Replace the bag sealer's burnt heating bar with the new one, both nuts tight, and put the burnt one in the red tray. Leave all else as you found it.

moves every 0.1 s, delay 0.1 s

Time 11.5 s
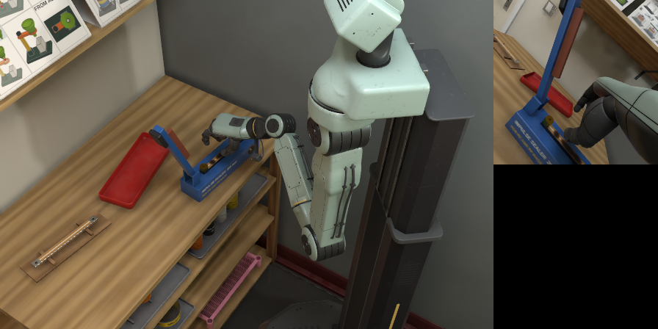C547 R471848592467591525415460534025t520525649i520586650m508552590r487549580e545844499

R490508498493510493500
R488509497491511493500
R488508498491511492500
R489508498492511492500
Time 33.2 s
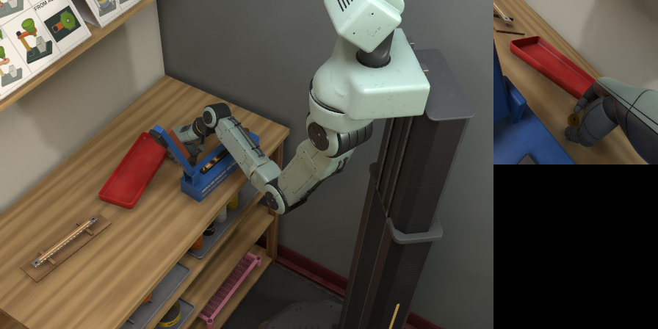C547 R442882610500600500408500539021t519528648i520585650m508552588r487548579e521835533

R501459500502502502500i500502500
R502453500503503502500m500500501
R510453503505505504500
R521458506507507506500
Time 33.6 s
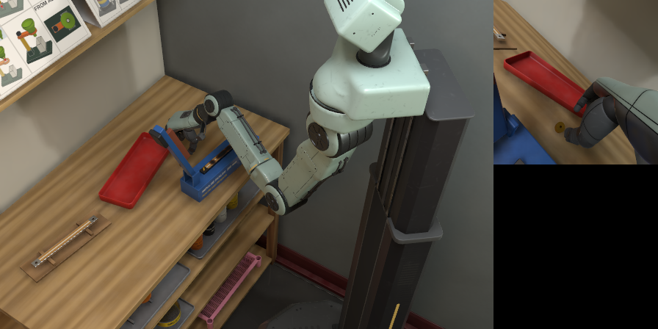C547 R443864611496600505410494543025t519526648i520587650m508552590r487548579e521836533

R533470510508509508500
R542483513510510509500
R547491515509510508500
R548495517507511506500
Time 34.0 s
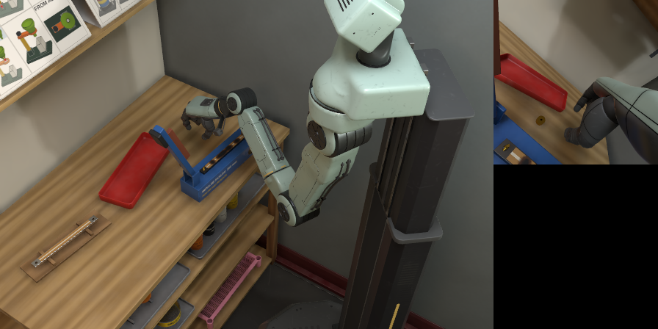C547 R458852616485597520418477553025t519526648i520587650m508552590r487548579e530839526

R546499519501511501500
R544504519495511497500
R541507519490511494500
R539508518487510493500
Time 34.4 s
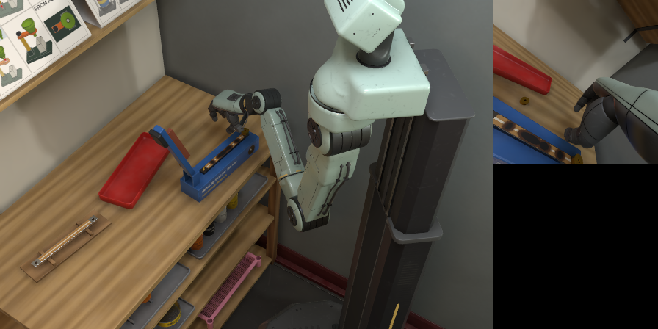C547 R478852623488597521428477566025t519526648i520587650m508552590r487548579e536841522

R535509517488510493500
R530510514489509494500
R520515509491508495500
R508521505494506496500
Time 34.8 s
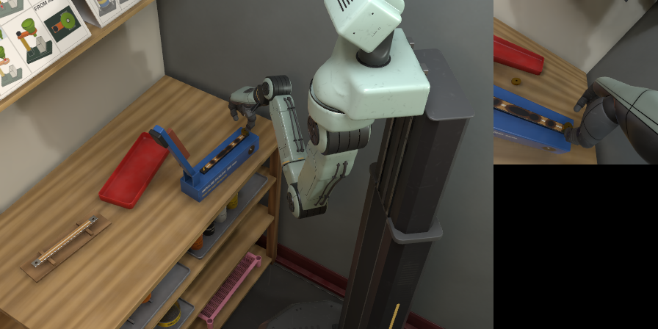C547 R493856629497600504437495578025t519526648i520587650m508552590r487548579e536839531

R502521501
R500516500500501499500
R500509499
R500503499
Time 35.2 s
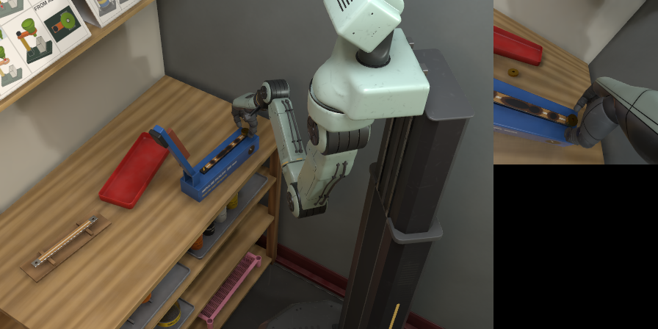C547 R494865630500600500440500580025t519526648i520587650m508552590r487548579e536839531

hold
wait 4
R500501500t500502501i500497500
R500503500t500506501i500494500
Rt500509500i500491500
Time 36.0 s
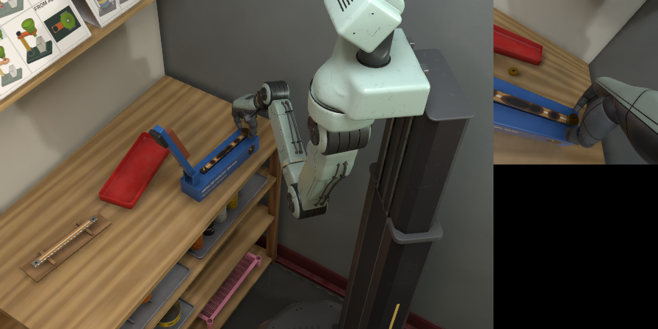C547 R494865629500600500440500580023t519527649i520586650m508552590r487548579e536839531

Rt500506500i500494500
Rt500505500i501494500
Rt500504500i501496500
Rt501504499i501495499m500500499
